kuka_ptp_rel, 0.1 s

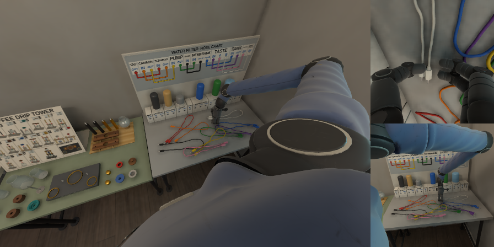R joints 61 78 -98 97 -45 -19 -44, 592 -684 19, 19 -9 -98, -83 52 -21, 25, tips 0 -25 159, 15 23 160, -15 23 160. Torso joints 877. Base. Head -34 52. Camera 117 -53 906, 51 -35 -79, -57 -82 0

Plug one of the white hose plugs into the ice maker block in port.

PTP_REL {A1 -0.18, A2 -0.23, A3 -0.04, A4 -0.25, A5 0.22, A6 -0.01, A7 -0.03}
GRIP(25.8)
